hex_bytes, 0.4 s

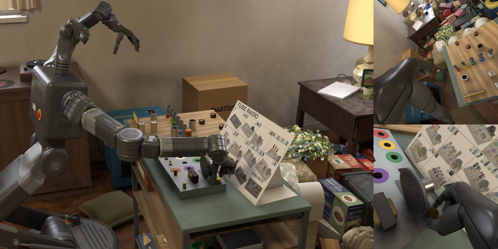R 129 943 1686, -15 98 10, 58 0 82, 14, tips 16 26 124, 15 66 126, 7 45 70, -10 42 62, -22 41 56. L -290 602 2330, 0 100 0, -88 0 -47, 96, tips 15 12 123, 21 -106 124, 4 -106 125, -13 -107 122, -28 -104 102. Base. Camera 1006, 0 39 92, 100 -1 0

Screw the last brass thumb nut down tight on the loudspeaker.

800800800800800800F1D72986B8038CA794803800800800800800800800800800800800800800800800000800800800800800800800800800800800800800800800800800800
